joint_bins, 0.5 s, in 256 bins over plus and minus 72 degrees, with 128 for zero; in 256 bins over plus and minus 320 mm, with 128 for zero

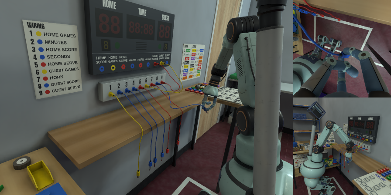R joints 53 14 113 26 57 38, 271 -278 879, 9 24 -97, -28 -93 -26, 21, tips 0 28 100, 13 4 146, -13 4 146. Torso joints 154. Base. Camera -92 719 1262, 62 -72 -32, -74 -67 5

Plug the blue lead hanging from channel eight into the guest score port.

107 111 109 81 124 141 12 128 128 128 128 128 128 128 128 128 128 128 128 128
